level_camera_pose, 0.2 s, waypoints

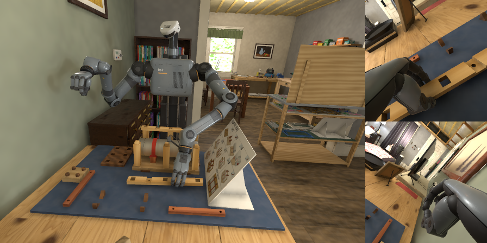R -460 197 828, 1 91 -42, 2 -42 -91, 0, tips 16 40 107, 24 51 108, 6 44 69, -13 41 61. L -9 555 707, -17 98 9, 4 -9 100, 30, tips 17 -23 123, 26 -69 125, 6 -69 124, -15 -69 121. Base. Camera 1322, 2 34 94, 100 -5 0
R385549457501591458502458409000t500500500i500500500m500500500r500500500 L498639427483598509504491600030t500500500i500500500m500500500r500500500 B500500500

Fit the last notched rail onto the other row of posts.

Rt500501499i500499500 L498617427483598510504491600016t503471490i498519495m500510497r500504499
